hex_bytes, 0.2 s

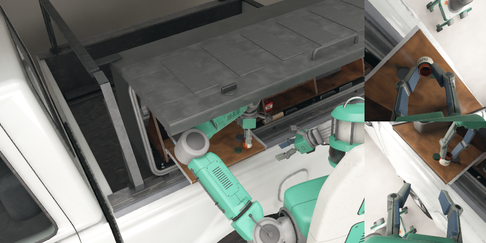R 289 1058 1109, -72 64 27, 35 0 94, 59. L 174 1072 1213, -1 100 1, -1 1 -100, 26. Base. Camera 1128, -6 62 78, 100 9 0

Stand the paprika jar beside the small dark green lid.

7FD8037FD8008008007DF89183D872800800800FFF800800800
